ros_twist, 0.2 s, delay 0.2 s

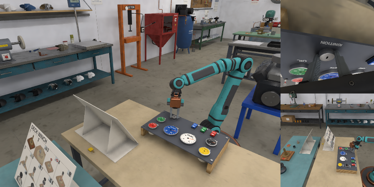R 471 -120 925, 45 26 -86, -50 86 0, 33. Base. Camera 1383 393 1603, -67 -60 -44, -66 75 -1

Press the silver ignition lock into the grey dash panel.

twist: {linear: {x: 0.002, y: -0.001, z: -0.001}, angular: {x: -0.01, y: 0.04, z: 0.00}}
gripper: {position: 0.000}
cmd_vel: {linear: {x: 0.000, y: 0.000}, angular: {z: 0.00}}
